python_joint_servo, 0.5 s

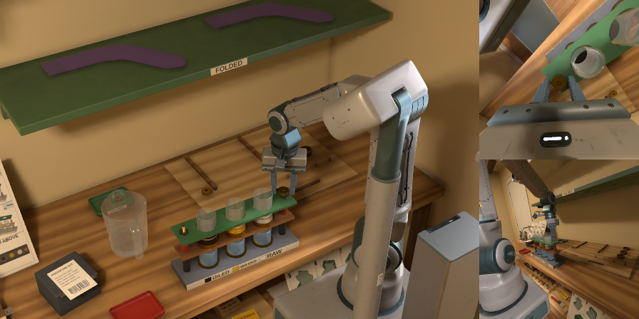R joints -46 -4 -35 131 -3 52 -130, 370 52 182, 0 0 -100, 61 79 0, 37. Torso joints 518. Base. Camera -764 872 1328, 68 -41 -60, -53 -85 -1
arm.servo_j([-0.799, -0.073, -0.610, 2.292, -0.051, 0.911, -2.266])
arm.gripper.move(0.037)
torso.move(0.518)
base.move(0.000, 0.000, 0.000)

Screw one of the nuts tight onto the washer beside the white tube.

arm.servo_j([-0.753, -0.072, -0.567, 2.293, -0.047, 0.911, -1.760])
arm.gripper.move(0.024)
